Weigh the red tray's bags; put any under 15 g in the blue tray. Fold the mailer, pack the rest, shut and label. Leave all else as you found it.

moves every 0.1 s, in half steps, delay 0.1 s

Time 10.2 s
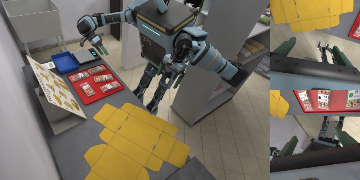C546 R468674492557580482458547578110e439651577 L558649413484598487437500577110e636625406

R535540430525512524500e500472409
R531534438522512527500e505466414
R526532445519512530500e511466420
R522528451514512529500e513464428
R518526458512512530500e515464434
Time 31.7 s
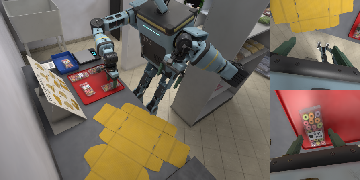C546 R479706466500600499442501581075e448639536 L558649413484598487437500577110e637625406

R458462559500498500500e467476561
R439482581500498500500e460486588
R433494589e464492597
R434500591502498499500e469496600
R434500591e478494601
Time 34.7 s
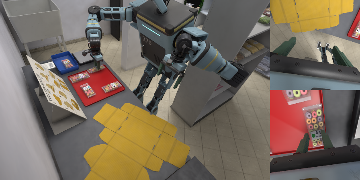C546 R446707510500600500436500577036e437637585 L558649413484598487437500577110e636625406

R476450527500480500500
R489484511
R498502501
hold
hold
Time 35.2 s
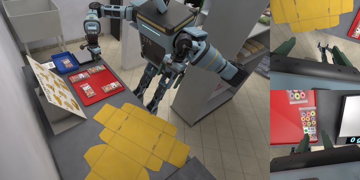C546 R443701514500600500430500571036e437634590 L558649413484598487437500577110e636625406

R508514490500510500522
R515528479500520500539
R518540474500522500500
R513542478500518500500
R509548489500510500500
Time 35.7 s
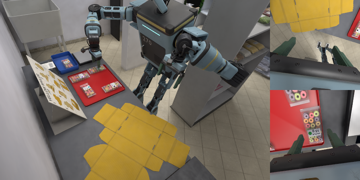C546 R446708509500600500441500580075e437638584 L558649413484598487437500577110e636625406

R505548495
R508532492
R512512482
R514502475
R515502477
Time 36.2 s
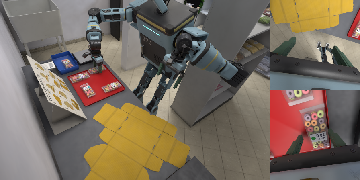C546 R449715506500600500442500581075e437642580 L558649413484598487437500577110e636625406

R509508487
R503516497e500502492
R500514500
hold
hold
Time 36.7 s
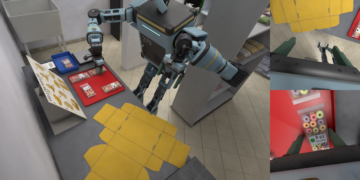C546 R450717504500600500442500581075e437643577 L558649413484598487437500577110e636625406

hold
R500500500500502500461
hold
hold
hold
R500496500
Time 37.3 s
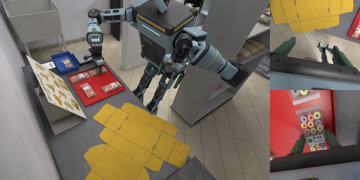C546 R450717504500600500442500582055e437643577 L558649413484598487437500577110e636625406

R500474500
R499446502500498500500
R491426511500492500500
R480420526500482500500
R457444553500464500500
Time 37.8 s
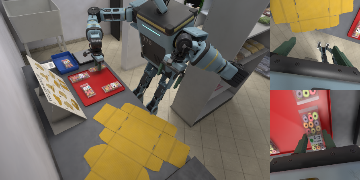C546 R449705505500600500439500579043e436637582 L558649413484598487437500577110e636625406

R436474578502448499500e508478583
R425494591502440499500e515484585
R423498591500438500500
R423500591500438500500
R426502593502438501500
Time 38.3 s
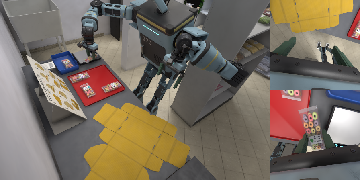C546 R431700526500600499409501540042e440633605 L558649413484598487437500577110e637625406

R425500591502438501500
R430506585501442502500
R448532562500458500500
R470554535501474502500
R489556513e499508498
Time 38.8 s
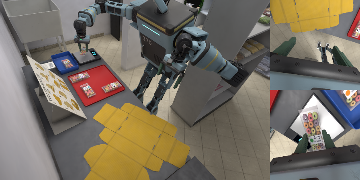C546 R414704547501600500400501494042e445635616 L558649413484598487437500577110e637625406

R497544503
R500524500500500500500
R502508499500500500533
hold
hold
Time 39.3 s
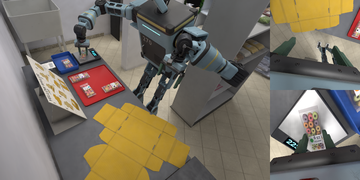C546 R413712548500600500400500491055e445636615 L558649413484598487437500577110e637625406

R500500500
hold
hold
hold
hold
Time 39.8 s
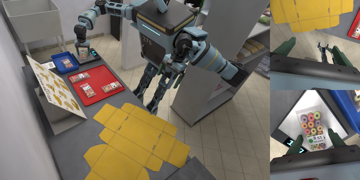C546 R413712548500600500400500491075e445636615 L558649413484598487437500577110e637625406

R500500500500500500461
hold
hold
hold
hold
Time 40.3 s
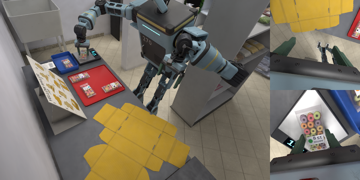C546 R413712548500600500400500491055e445636615 L558649413484598487437500577110e637625406

hold
R500484500
R499456498
R514440482500506500500
R537448453500516500500
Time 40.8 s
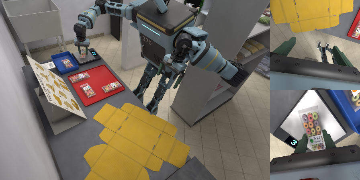C546 R413706547500600500400500492043e445634616 L558649413484598487437500577110e637625406

R559464426499526498500
R570484408499532498500e473494439
R575496403500534500500e471496425
R578500400500534500500e473502416
R577500402499534498500e478504413
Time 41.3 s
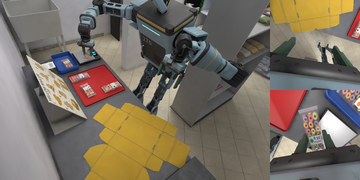C546 R430699526499600500402499518042e439633599 L558649413484598487437500577110e636625406

R579502402499534498500e482506405
R577500402499534498500e487504400
R577500402499534498500e492506396
R577500402498536501500e500506394
R577498402498536501500e510506392
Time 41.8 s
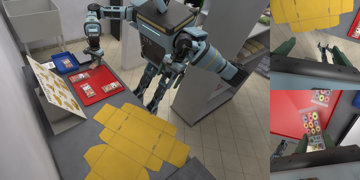C546 R452700500500600501412500548042e436635572 L558649413484598487437500577110e636625406

R578498400498534499500e517506389
R577500402499534498500e526508389
R577500402500536500500e535508391
R577500402500534500500e543508393
R565518420498528501500e543514414
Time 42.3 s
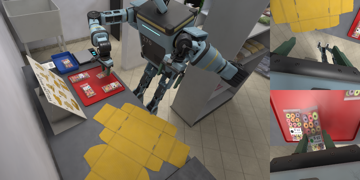C546 R472700474500600501432500573042e445636542 L558649413484598487437500577110e636625406

R543544447498518501500
R520558474498510501500
R506556492
R500536500
R498516501
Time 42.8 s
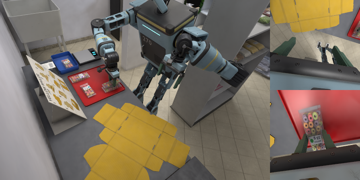C546 R481711464500600500442500581042e450644534 L558649413484598487437500577110e636625406

R498504501500500500533
hold
hold
hold
hold
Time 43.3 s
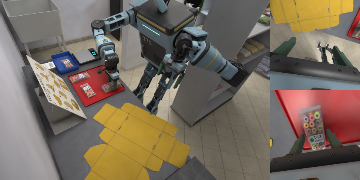C546 R481712464500600500442500581075e450644534 L558649413484598487437500577110e637625406

hold
R500492500
R500478500
R498460501
R494446502
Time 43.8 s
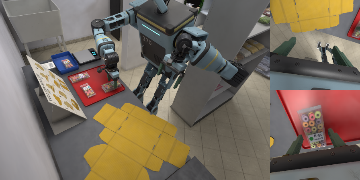C546 R480707464500600500442500581075e450642534 L558649413484598487437500577110e637625406

R470448510e484466519
R432468523e474474540
R404486535e470488556
R392498538e472496557
R392500538e475496554
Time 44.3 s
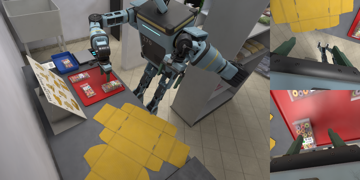C546 R462700470500600500442500581075e444636545 L558649413484598487437500577110e637625406

R394504537e480500549
R392502538e484500548
R392502538e488500539
R394504537e492500531
R399504534e494500522
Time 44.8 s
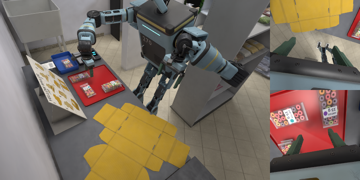C546 R433701480500600500442500581075e439637556 L558649413484598487437500577110e636625406

R417502529
R440504523
R464500512
R485500504
hold
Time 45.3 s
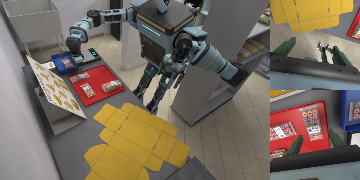C546 R419701484500600500442501581075e439637559 L558649413484598487437500577110e636625406

R500500500
hold
R502512499
R507532494
R508550492
R507560494
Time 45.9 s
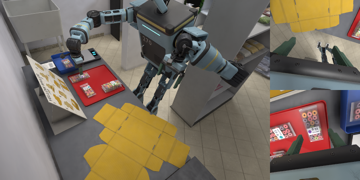C546 R420705484500600500442500581075e439640557 L558649413484598487437500577110e636625406

R501558498
R500548500
R500530500
hold
R500502500500500500461
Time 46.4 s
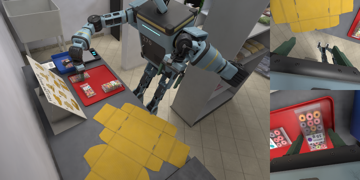C546 R420717483500600500442500581075e441646556 L558649413484598487437500577110e636625406

hold
hold
hold
hold
hold
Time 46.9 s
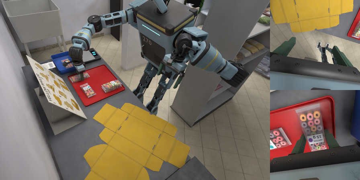C546 R420717483500600500442500581051e441646556 L558649413484598487437500577110e636625406

R500484500e498484501
R500456500
R499428511500494500500
R498418532500486500500
R492430562500472500500
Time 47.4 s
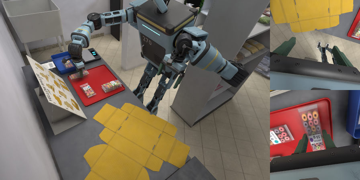C546 R420707485500600500439500579042e439638560 L558649413484598487437500577110e637625406

R490464598500456500500
R488490622500444500500e491486619
R487500628502442499500e500488620
R487500626502442499500e509490616
R487500626502442499500
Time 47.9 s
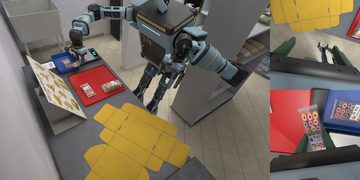C546 R417700513500600500411500545042e437635590 L558649413484598487437500577110e636625406

R487498626500442500500
R487500628502442499500
R488516609502450499500
R491542575502464499500
R497556540500480500500
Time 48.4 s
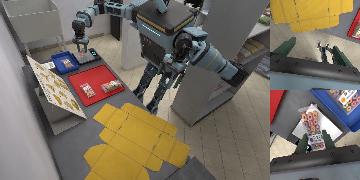C546 R413702544500600500400500497042e444635615 L558649413484598487437500577110e636625406

R498554515
R499538504501498502500
R500518500
R499504498500500500533
hold
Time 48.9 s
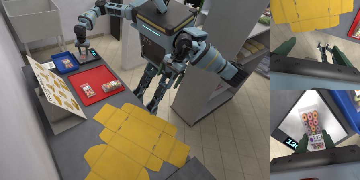C546 R413712548500600500400500491042e445637615 L558649413484598487437500577110e636625406

hold
R500500500
hold
hold
hold
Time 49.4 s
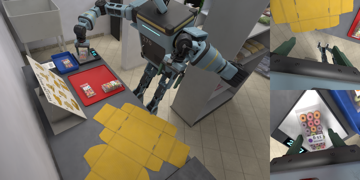C546 R413712548500600500400500491075e445637615 L558649413484598487437500577110e636625406

hold
hold
hold
R500498500500500500461
hold
R500500500
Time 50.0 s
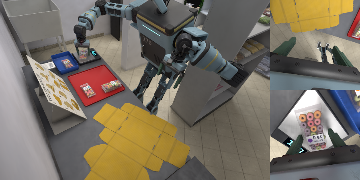C546 R413712548500600500400500491063e445637615 L558649413484598487437500577110e636625406

hold
hold
hold
R500484500e500488500
R501452498
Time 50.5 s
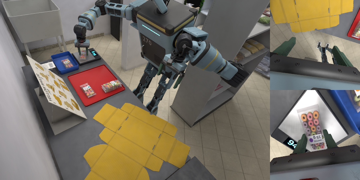C546 R413712548500600500400500491046e445637615 L558649413484598487437500577110e636625406

R517436479500510500500
R545450446500526500500
R566470416500538500500
R579488402500544500500e472498435
R582498397499548498500e471500423
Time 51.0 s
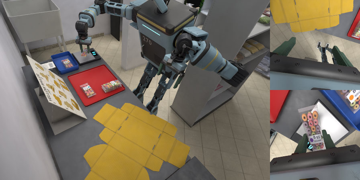C546 R424700535500600500401500512042e441634607 L558649413484598487437500577110e636625406

R584498396499548498500e474504412
R586498396499548498500e478506404
R584500396498548501500e484506397
R586502396499550498500e491510391
R584500396499550498500e499508388
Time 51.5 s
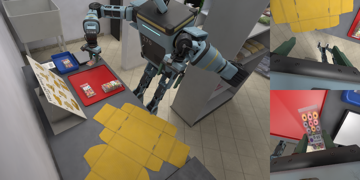C546 R446700508499600500415499553042e436636580 L558649413484598487437500577110e636625406

R582506399498548499500e506510386
R576516407498544501500
R559536428500534500500
R533564460500518500500
R511576487498506499500
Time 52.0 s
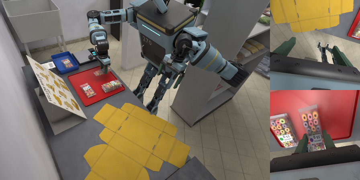C546 R466705484500600501441499581042e440642556 L558649413484598487437500577110e636625406

R502566499
R499542502
R498518501
R500504500501500502533
hold
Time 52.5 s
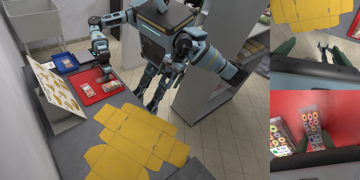C546 R466717484500600500442500581042e441647555 L558649413484598487437500577110e636625406

hold
hold
hold
hold
R500488500
